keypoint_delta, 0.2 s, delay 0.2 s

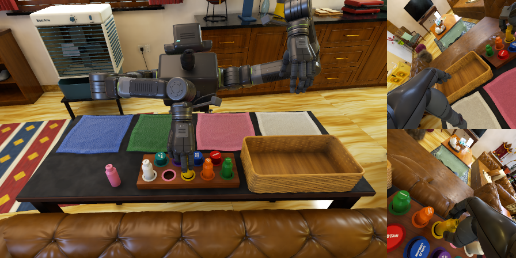R -26 478 415, -1 100 0, 0 0 -100, 24, tips 14 24 124, 23 62 125, 6 64 125, -10 43 56, -22 42 51. L 312 313 625, 0 100 0, -1 0 100, 96, tips 15 12 123, 21 -106 124, 4 -106 125, -13 -107 122, -28 -104 102. Base. Camera 572, -1 64 77, 100 2 0

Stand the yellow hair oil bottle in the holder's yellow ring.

R501510500499499485499499515t500515496i499494498m500491497r500500500l501499501 L500500500 B500500500
